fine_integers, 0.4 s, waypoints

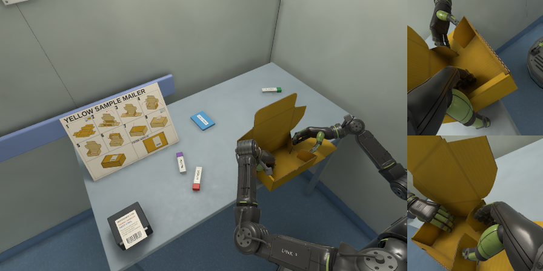R 496 -98 844, -18 90 -41, 98 16 -7, 70, tips 14 6 125, 21 90 126, 4 91 125, -12 91 121, -28 92 108. L 504 111 801, 0 8 -100, -2 100 8, 82, tips 15 3 124, 21 -94 126, 4 -94 125, -13 -91 122, -28 -92 108. Base. Camera 122 569 1687, 59 -30 -75, -50 -87 -5
49645,-9786,84384,-13840,-15632,-8239,6962,1430,586,12469,2091,9025,12551,426,9072,12537,-1234,9062,12134,-2760,9196,10802,50409,11140,80072,256,-31366,-1289,8213,1495,307,12433,2124,-9431,12572,449,-9382,12459,-1279,-9076,12158,-2768,-9249,10807,0,0,0

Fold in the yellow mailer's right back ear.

49359,-14596,84279,-14544,-15551,-8882,6827,1474,435,12397,2142,8656,12508,425,8594,12536,-1234,8579,12133,-2765,8836,10885,50291,11246,79028,269,-31292,-1631,8263,1523,176,12457,2112,-9555,12541,427,-9463,12498,-1283,-9055,12158,-2777,-9245,10819,-3,11,0
